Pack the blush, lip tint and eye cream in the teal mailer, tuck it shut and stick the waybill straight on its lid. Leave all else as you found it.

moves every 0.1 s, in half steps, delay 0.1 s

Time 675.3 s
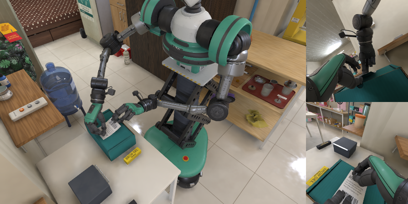C546 R438682380531590471437498423000t516540624i523550625m505546622r490541560l478540554e439639497 L454680396430539440522592534024t515473624i523434625m506434626r490460566l479461560e573671403

R500500506 L540490518
R508490512 L545484509
R519482521 L550474503e545492478
R532484530500498500500m501500500 L558468500e551488475
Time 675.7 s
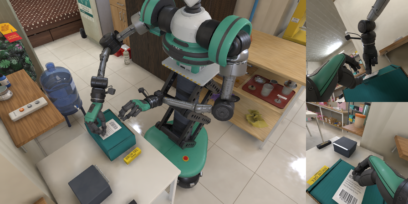C546 R440681382532591472437499423000t516541624i523550625m505549624r490541560l478540554e438638500 L464677400430539440522591534024t515473624i523434625m506434626r490460566l479461560e583671401

R540498537 L561466500
R529514525 L555470500
R511522509m500499500 L545474499499500502500
R500524500 L535480499
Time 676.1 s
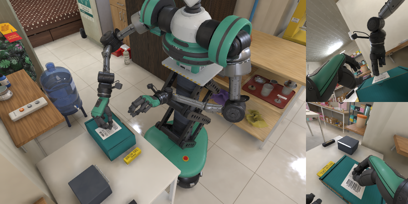C546 R446682387532591473437499422000t516541624i523551625m506549624r490541560l478540554e439639504 L476670400430539440522591534024t515473624i523434625m506434626r490460566l479461560e593668397

R498518499 L525486498
R500518503m500501501 L514492499500500500500
R500516503
R500508503
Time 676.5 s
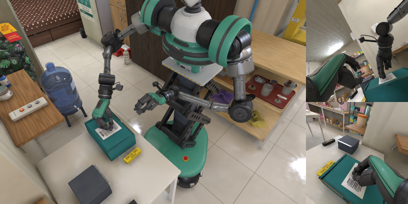C546 R446683387531591472437498422000t516541624i523550625m506547623r490541560l478540554e439640504 L481668400430539440521592534024t515473624i523434625m506434626r490460566l479461560e596667396

R502500504
R508488509
R515480516t500503499 L500500500
R527484523
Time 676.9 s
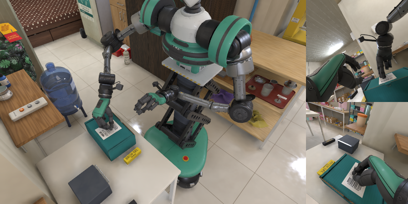C546 R446682388532591473437499422000t516541624i523551625m506549624r490541560l478540554e439639505 L481668399430539440522592534024t515473624i523434625m506434626r490460566l479461560e596667396

R533498529
R524514521
R509524508
R503524500
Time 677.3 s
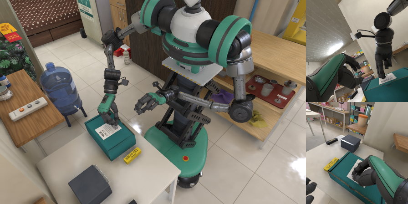C546 R452682393531591473437499422000t516541624i523551625m506549624r490541560l478540554e440640509 L481668400430539440521592534024t515473624i523434625m506434626r490460566l479461560e596667396

R500518497
R500516500500500500500
hold
hold
